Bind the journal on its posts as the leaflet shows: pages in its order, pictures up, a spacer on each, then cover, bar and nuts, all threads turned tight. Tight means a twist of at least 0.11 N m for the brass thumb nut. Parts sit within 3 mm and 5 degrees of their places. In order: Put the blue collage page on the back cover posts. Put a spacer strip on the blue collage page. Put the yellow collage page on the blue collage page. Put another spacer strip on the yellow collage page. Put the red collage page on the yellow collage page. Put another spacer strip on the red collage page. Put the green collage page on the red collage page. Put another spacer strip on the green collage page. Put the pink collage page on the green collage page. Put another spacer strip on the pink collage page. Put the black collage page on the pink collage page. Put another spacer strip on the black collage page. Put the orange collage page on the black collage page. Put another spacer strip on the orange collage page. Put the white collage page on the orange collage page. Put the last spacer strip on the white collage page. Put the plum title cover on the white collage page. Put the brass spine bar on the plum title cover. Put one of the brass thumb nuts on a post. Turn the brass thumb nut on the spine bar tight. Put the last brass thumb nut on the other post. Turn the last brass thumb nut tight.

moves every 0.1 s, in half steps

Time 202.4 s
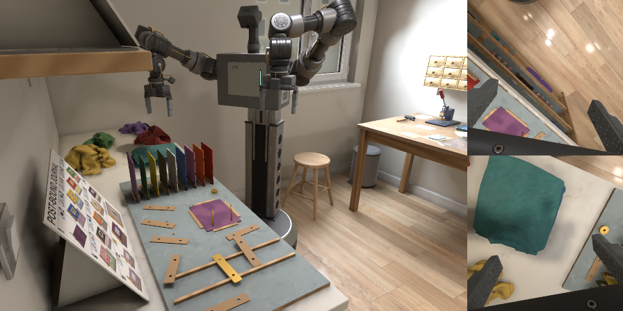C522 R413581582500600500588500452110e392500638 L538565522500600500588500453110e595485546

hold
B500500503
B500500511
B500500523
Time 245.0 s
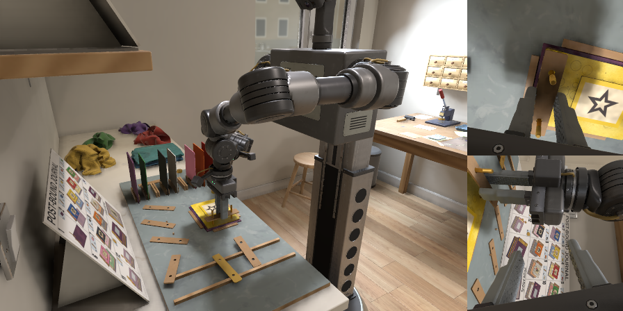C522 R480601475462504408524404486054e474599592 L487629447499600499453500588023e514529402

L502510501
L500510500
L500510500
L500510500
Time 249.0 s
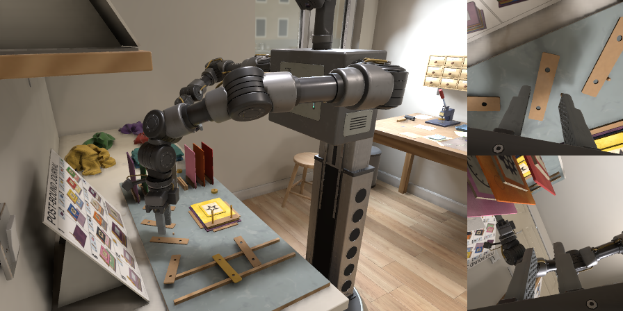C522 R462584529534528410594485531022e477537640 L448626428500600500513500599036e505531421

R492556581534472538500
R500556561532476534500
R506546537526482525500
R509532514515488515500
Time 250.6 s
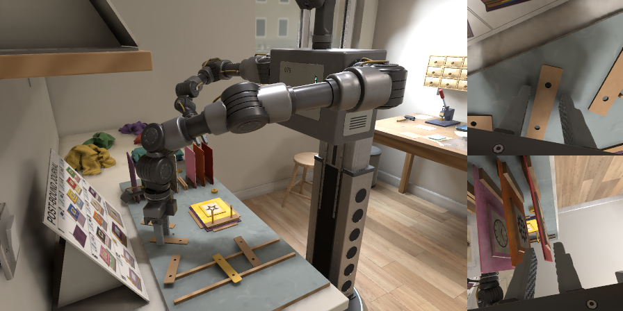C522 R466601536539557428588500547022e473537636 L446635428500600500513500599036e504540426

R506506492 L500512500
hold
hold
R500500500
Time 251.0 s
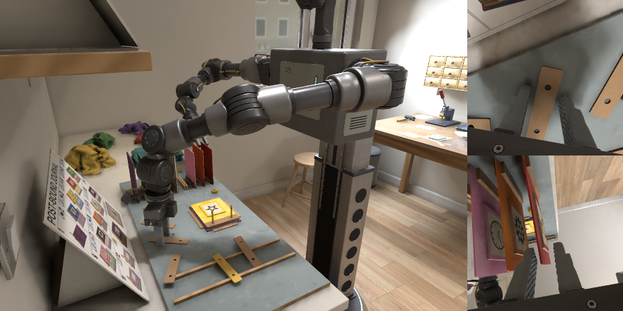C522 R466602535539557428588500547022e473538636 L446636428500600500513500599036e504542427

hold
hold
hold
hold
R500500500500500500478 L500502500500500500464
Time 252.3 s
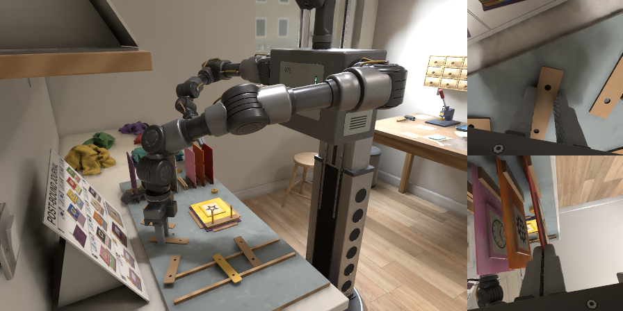C522 R466601535538557427588500547001e473538636 L446635428500600500513500599023e504541427

R508456497498500495500 L524458497
R518448487493504487500 L548450494
R539454468488510476500 L576452492
R554470449482516466500 L599460493502496501500
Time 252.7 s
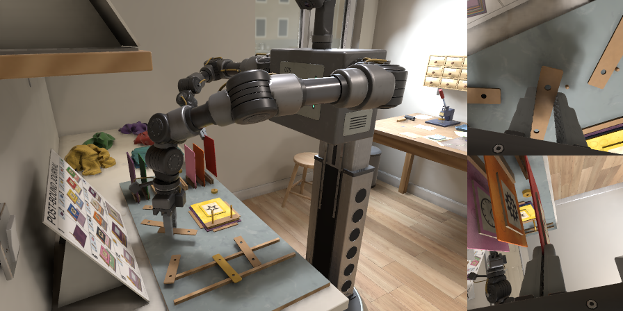C522 R469592532540551424590495544001e475536638 L455627427499600499513501599023e509531411

R564494434477522457500 L610466496502490505500
R563512427475526453500e482536482 L613468500502480510500
R557522426477530452500 L610468505502468514500e571474406
R546524429479532453500 L606470508502456513500
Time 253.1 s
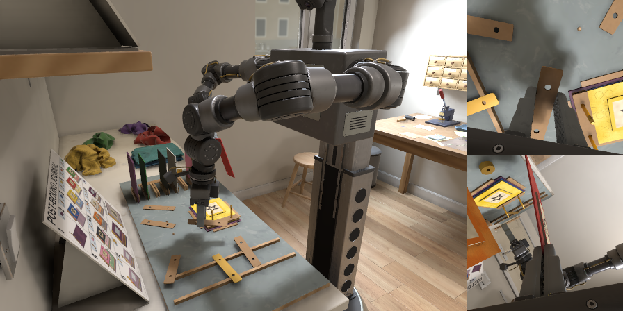C522 R482593518538526411591473531001e472543635 L477620427492600499499501600023e522524390

R537524433482534452500 L603472515504448505500
R524524436485536451500 L593474521504446493500
R513524439487536451500 L576482528504450484500e498484504
R507524443489538452500 L553490532505460482500e486478518
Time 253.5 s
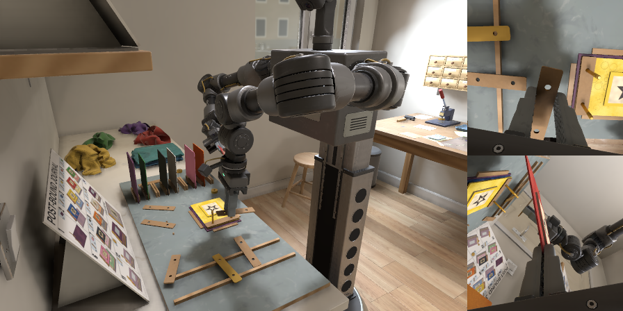C522 R487598505520505402583446514001e468559626 L495614431493600499465499593023e528521384

R498524447491538452500 L529498526503474486500e482480522
R493526449494538452500 L513502518503486490500e485488519
R487524451494538452500 Le494490511
R485524454495538453500 L501502503
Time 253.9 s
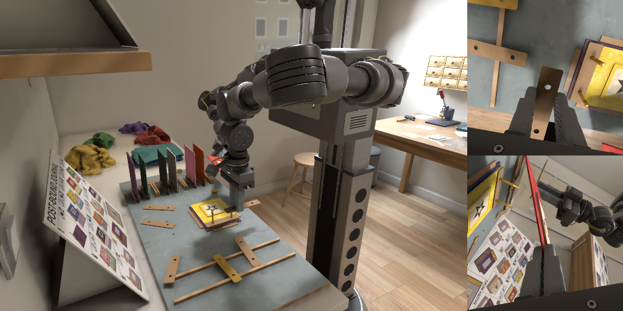C522 R486602494495497400561421499001e470577616 L499614435500600500453500588023e526518387

R481522459496538451500
R476522463496538451500
R475526467498538452500e535574441
R478528468499536454500e536568440
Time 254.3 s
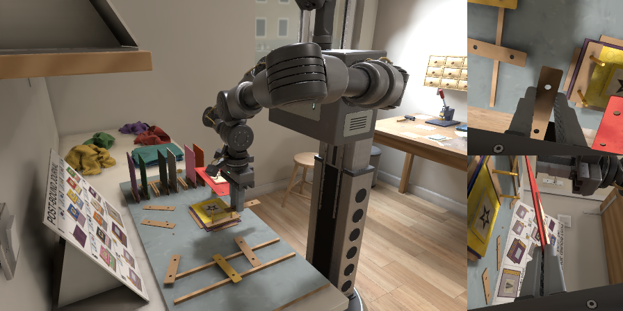C522 R482607486469501405530405490001e475593606 L499614435500600500453500588023e525518387

R483530471500530462500
R491528475499522472500
R498522483499514484500
R501514489
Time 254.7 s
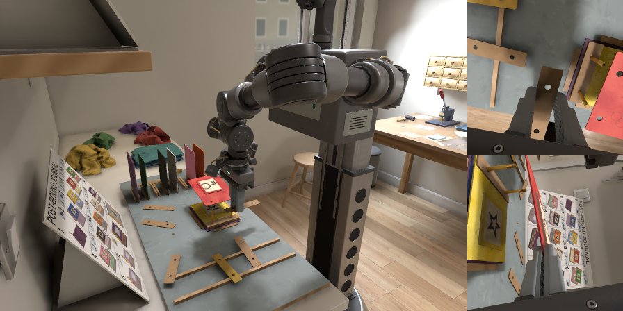C522 R480612482456507411508401488001e481603597 L499614435500600500453500588023e525518387

R502506496501502498500
hold
hold
hold
R501502498
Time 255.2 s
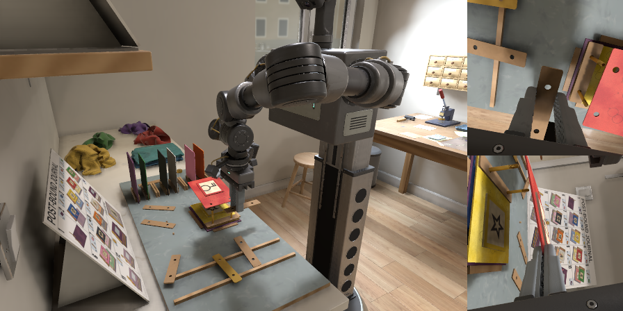C522 R480613481454508411506401487001e482604596 L499614435500600500453500588023e525518387

R502504496
R504506497
R505506496
R505508496500502500500
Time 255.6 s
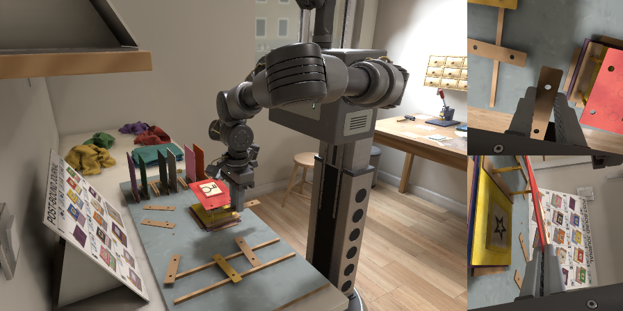C522 R480614480454508412506401487001e483605595 L499614435500600500453500588023e525518387

R503508495
R503510495
R502510496
R503510499
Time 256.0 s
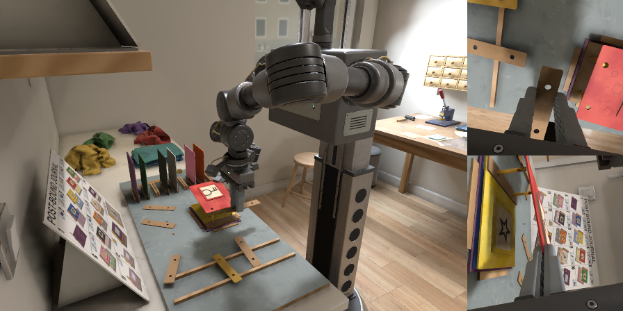C522 R481616479453508412506401487001e484606594 L499614435500600500453500588023e525518387

R502510501
R500512500
R500512500502500501500
R500512500504500502500
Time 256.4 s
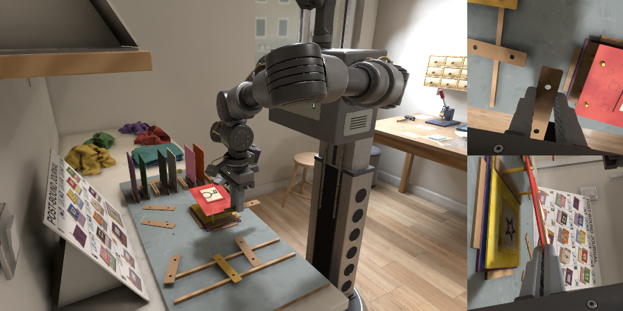C522 R481619479453509412507401486001e484606594 L499614435500600500453500588023e525518387

R503510499504500502500
R501510498504500502500
R500512500504500502500
R500512500504500502500
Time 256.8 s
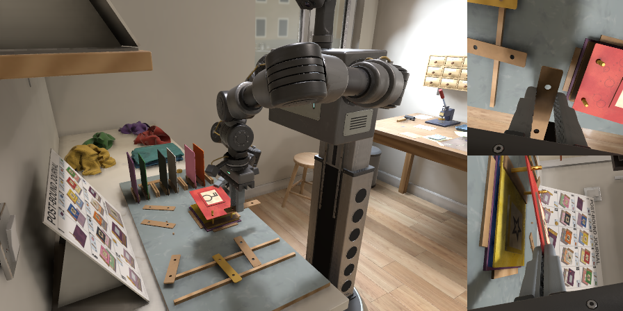C522 R481621479453510412508402484001e485607594 L499614435500600500453500588023e525518387

R500512500504500502500
R501510498504500502500
R501510498504500502500
R501508498
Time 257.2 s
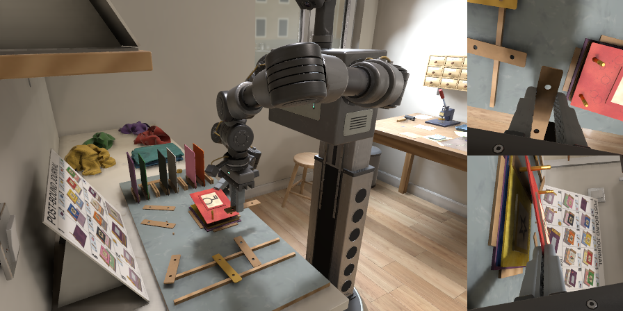C522 R481623479453512413509402481001e485607593 L499614435500600500453500588023e525518387

R500504500502500501500
hold
hold
R500500500500500500540
R500500500500500500540e495498497
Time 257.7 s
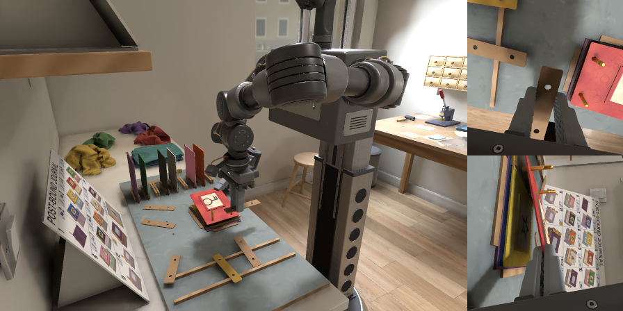C522 R481624479453513413509402481001e485607593 L499614435500600500453500588023e525518387

R500500500500500500540e495498497
R500498500499500502540e496498498
R502500501500500500527
R502500501500500500500
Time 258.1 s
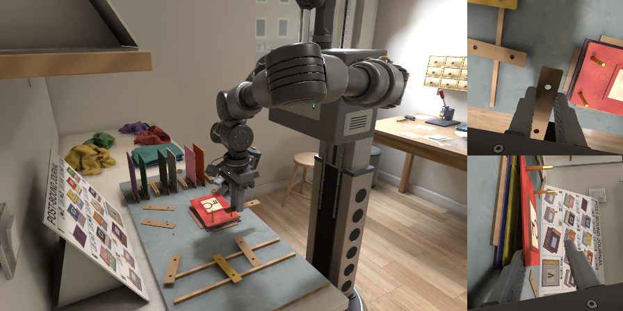C522 R481623479453512413510402481046e485607593 L499614435500600500453500588023e525518387

hold
hold
R499500502 L497500501
R500498509 L490502506
R500496518 L478506516
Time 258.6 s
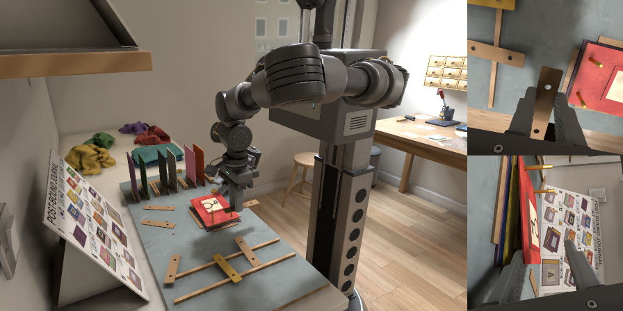C522 R481623480453512413510402481046e485607593 L498615435500600500453500588023e525518388

R500490527 L464508526
R496478529501498503500 L453510534499500502500
R494454520502494510500 L449512537
R495430506503488520500 L453516534499502502500
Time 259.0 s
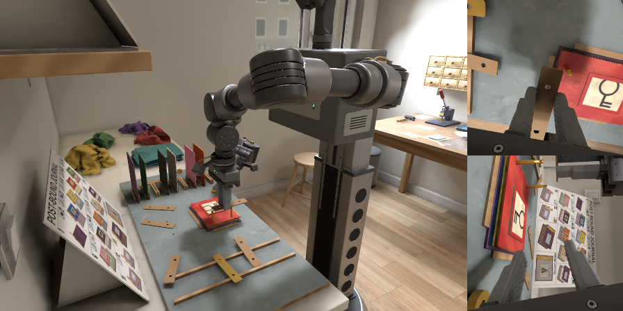C522 R481619485454512412513403480046e483603599 L490617441500600500453500588023e519520395

R494410495505480530500e448452514 L462516525
R496410491505478534500e440444512 L474516516
R497428492505480530500 L486512509
R500458496504488518500 L495508504
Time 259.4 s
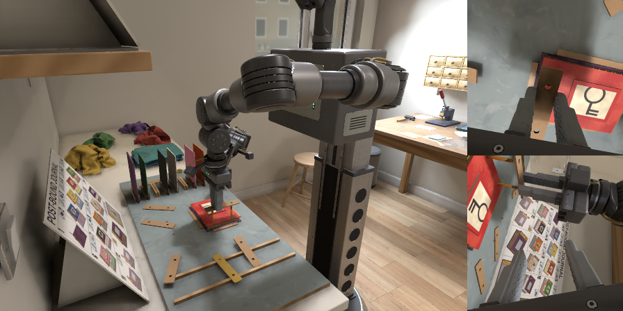C522 R479601483465507406537409480046e473594601 L484620445500600500454500589023e515523401

R501480498502494510500 L499504502
hold
R500498500
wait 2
L500502500
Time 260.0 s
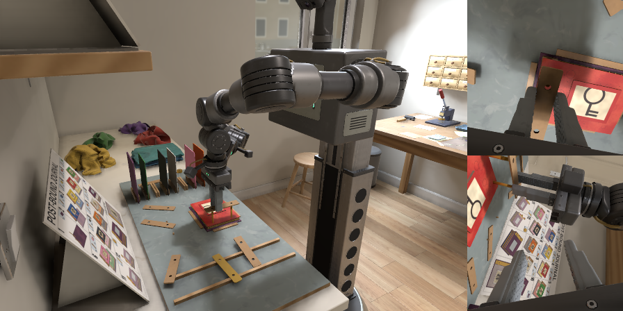C522 R479599483467506406539410480046e472592602 L484620445499600500454500589023e515523401

L500506500
L500510500
L500510500
L500510500
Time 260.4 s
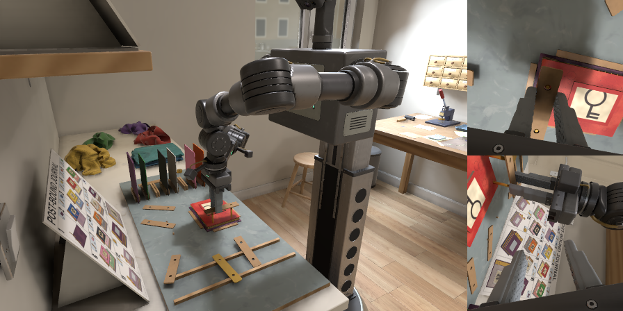C522 R479599483467506406539410480046e472592602 L483622445499600500454500589023e514525401

L502512501
L502512501
L500512500
L499510497
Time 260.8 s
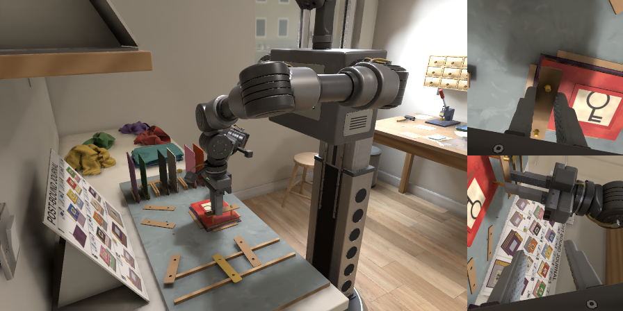C522 R480599483467506406539410480046e472592602 L484624445500600500454500589023e514527401

L501510498
L500510500
L500510500
L500510500
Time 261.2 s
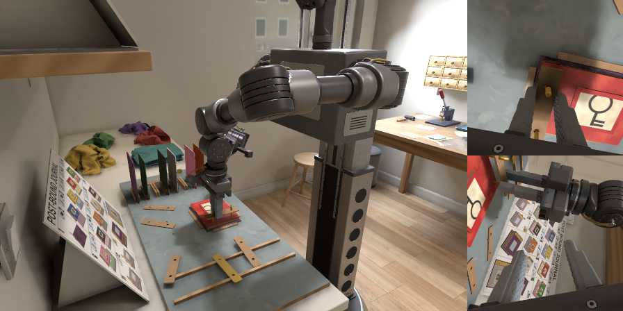C522 R480599483467506406539410480046e472592602 L484626445499600500454500589023e514528401

L500512500
L500512500
L500512500
L500510500
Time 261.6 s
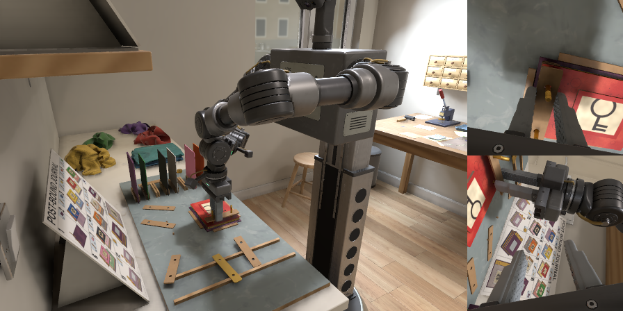C522 R480599483467506406539410480046e472592602 L484629445500600500454500589023e514530402

L500510500
L501510498
L501512498
L500512500
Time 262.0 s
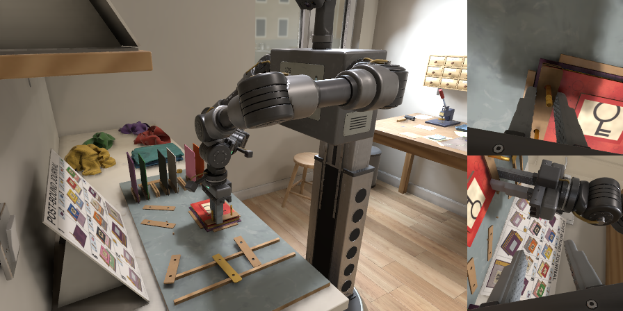C522 R480599483467506406539410480046e472592602 L484631445499600500454500589023e514532402

L500510500
L502506501
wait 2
L500500500
hold
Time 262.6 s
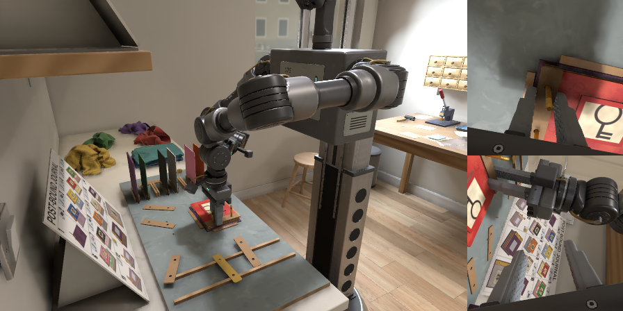C522 R480600483467506406539410480046e472592602 L483632445500600500454500589023e514533402

hold
hold
R500500500500500500476 L500500500500500500513
hold
hold
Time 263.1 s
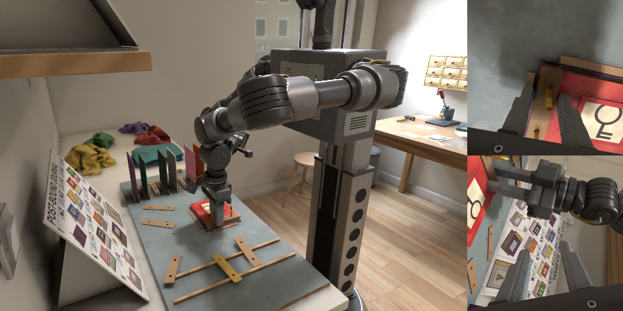C522 R480600483467506406539410480028e472592602 L483632445500600500454500589036e514532402

hold
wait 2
R500496500 L500498500
R497484501502498501500 L500488500
R493466505504494505500 L501474498
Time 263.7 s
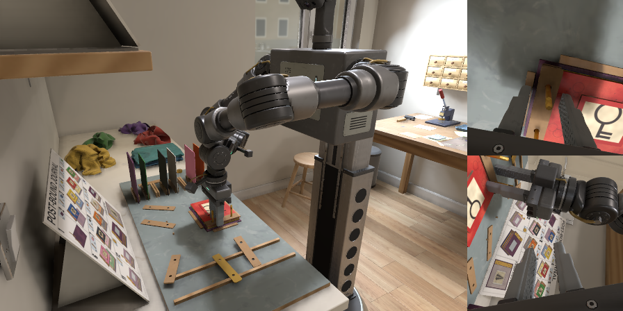C522 R479598483467506406540410480022e471591602 L483631445500600500454500589036e514532402

R483440511508490511500 L500452496500496500500
R473420517511484517500 L498436490498490499500
R457414527513478523500 L492434476498478499500
R443422536517474527500 L486448457497466496500
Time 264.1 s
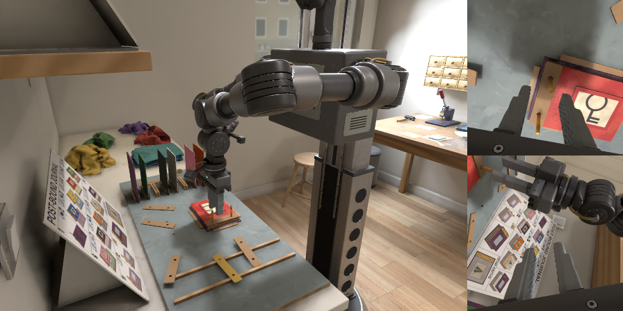C522 R475586486474509404549415479022e462572610 L483622444500600499450501586036e515524400

R429440542520470531500 L480470435497454496500
R418458545524466533500 L474488419496448495500
R408480547525462535500 L469502412495444497500e513488484
R404494547524460537500e513424532 L463506411495444497500e505488494
